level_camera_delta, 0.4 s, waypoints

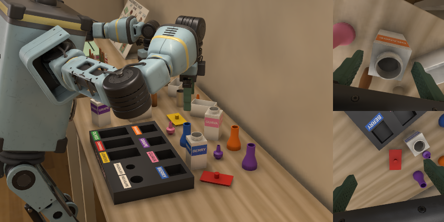R 64 538 1216, 0 100 0, 13 0 99, 110. L -72 722 1891, -1 100 0, 88 1 48, 80. Base. Camera 829, 0 43 90, 100 1 0

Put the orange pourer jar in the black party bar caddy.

R500500500500499500500 L500526500501499500500 B500500500
